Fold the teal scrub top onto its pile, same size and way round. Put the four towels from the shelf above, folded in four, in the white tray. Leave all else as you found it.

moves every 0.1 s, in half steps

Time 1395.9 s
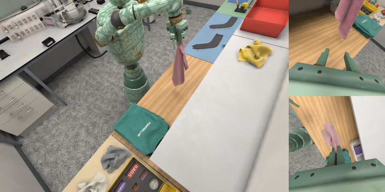C556 R534639432519597486566476429003e452599443 L545697492501565424400500498048e548652606

hold
hold
hold
hold
hold
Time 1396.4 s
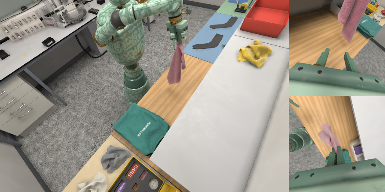C556 R534639432519597486566476429003e452599443 L545697492501565424400500498048e548652606

hold
hold
hold
hold
hold
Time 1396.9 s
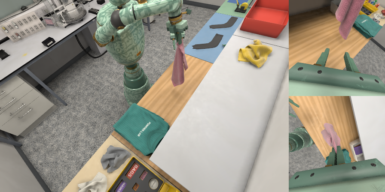C556 R534639432519597486566476429003e452599443 L545697492501565424400500498048e548652606

hold
hold
hold
hold
hold
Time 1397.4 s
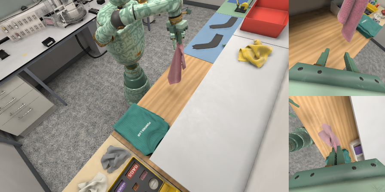C556 R534639432519597486566476429003e452599443 L545697492501565424400500498048e548652606

hold
hold
hold
hold
hold
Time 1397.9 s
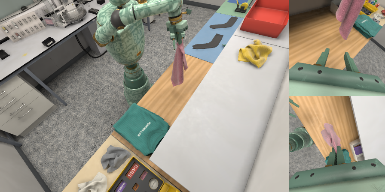C556 R534639432519597486566476429003e452599443 L545697492501565424400500498048e548652606

hold
hold
hold
hold
hold
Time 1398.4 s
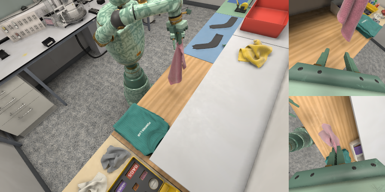C556 R534639432519597486566476429003e452599443 L545697492501565424400500498048e548652606

hold
hold
hold
hold
hold
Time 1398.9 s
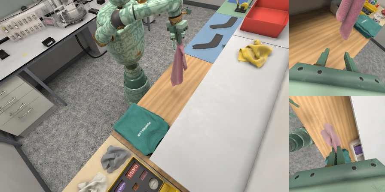C556 R534639432519597486566476429003e452599443 L545697492501565424400500498048e548652606

hold
hold
hold
hold
hold
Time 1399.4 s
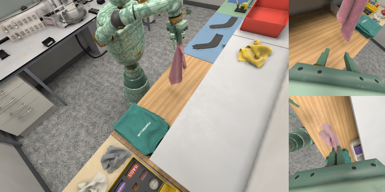C556 R534639432519597486566476429003e452599443 L545697492501565424400500498048e548652606

hold
hold
hold
hold
hold
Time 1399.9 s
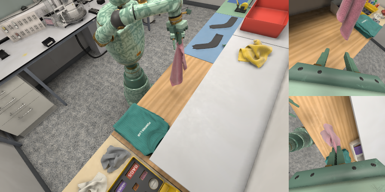C556 R534639432519597486566476429003e452599443 L545697492501565424400500498048e548652606

hold
hold
hold
hold
hold
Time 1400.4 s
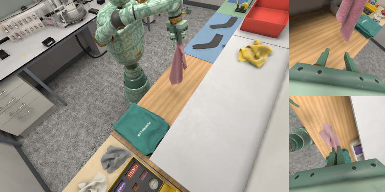C556 R534639432519597486566476429003e452599443 L545697492501565424400500498048e548652606

hold
hold
hold
hold
hold
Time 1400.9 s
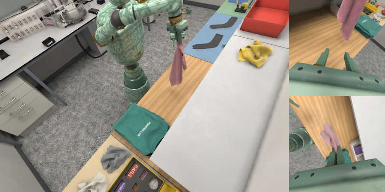C556 R534639432519597486566476429003e452599443 L545697492501565424400500498048e548652606

hold
hold
hold
hold
hold
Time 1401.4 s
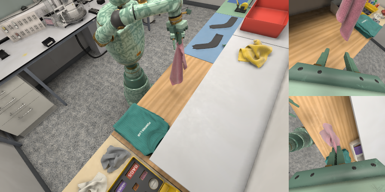C556 R534639432519597486566476429003e452599443 L545697492501565424400500498048e548652606

hold
hold
hold
hold
hold
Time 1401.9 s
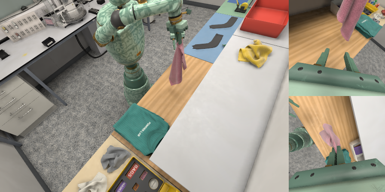C556 R534639432519597486566476429003e452599443 L545697492501565424400500498048e548652606

hold
hold
hold
hold
hold
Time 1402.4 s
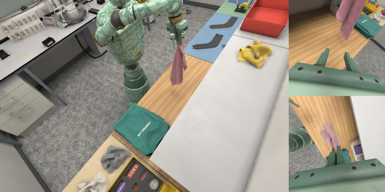C556 R534639432519597486566476429003e452599443 L545697492501565424400500498048e548652606

hold
hold
hold
hold
hold
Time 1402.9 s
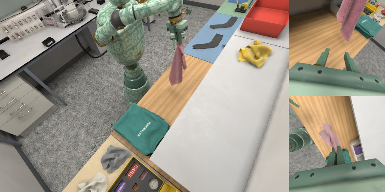C556 R534639432519597486566476429003e452599443 L545697492501565424400500498048e548652606

hold
hold
hold
hold
hold
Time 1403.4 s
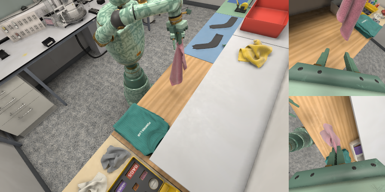C556 R534639432519597486566476429003e452599443 L545697492501565424400500498048e548652606

hold
hold
hold
hold
hold
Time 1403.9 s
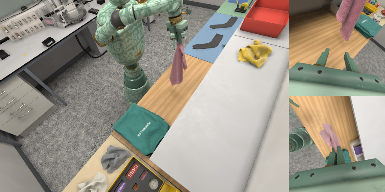C556 R534639432519597486566476429003e452599443 L545697492501565424400500498048e548652606

hold
hold
hold
hold
hold
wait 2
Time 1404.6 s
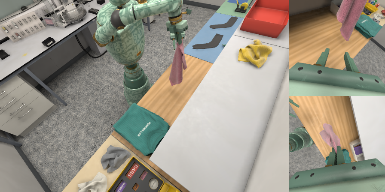C556 R534639432519597486566476429003e452599443 L545697492501565424400500498048e548652606

hold
hold
hold
hold
R497498502500488503500 L500504497500506500516
R496498505498478504500 L501508494500512500500
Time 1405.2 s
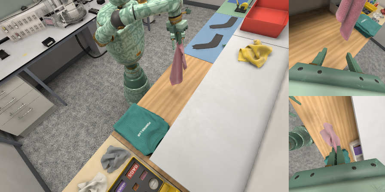C556 R533639432519597487570477433003e452599443 L545698492499565424400500501064e548652606

R496500505496474505500 L502508493498514501500
R496500505496474505500 L502508493498514501500
R495500506498474507500 L501508494498516501500
R495498506499474506500 L501508494497516500500
R495500506499474506500 L502508493499514498500
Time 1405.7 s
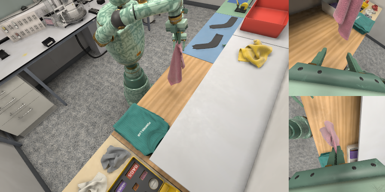C556 R533639434517598489585480452003e452599443 L546700490489563423401500514064e549652604

R495500504496472505500 L502508493500514500500
R495500504496472505500 L502510493498514501500
R495498506496474505500 L502510493498514501500
R495498506498474507500 L501508494500514500500
R495498506498474507500 L501508494500514500500
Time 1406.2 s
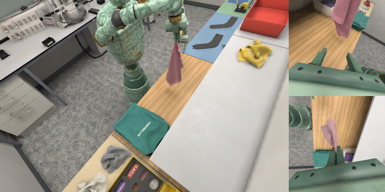C556 R532639435515598490595483472003e453599444 L546702488480563425403500526064e550655601

R495500504498474504500 L502508493497514500500
R495500504498474504500 L502508493497514500500
R494498505499474506500 L502508493498514501500
R495498506499474506500 L501508492498514501500
R496498505498474504500 L503510490498514501500
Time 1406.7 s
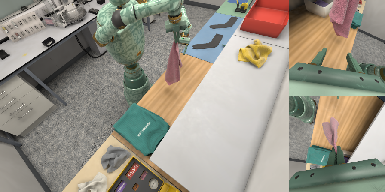C556 R531639436512599491599487496003e453599444 L547705486470561427408500538064e550659597

R496500505498472504500 L502510489498516501500
R496500505499472506500 L502510489498516501500
R496500505499474506500 L502508489498514501500
R496498505500474503500 L502508489498514501500
R496498505500474503500 L502508489498514501500
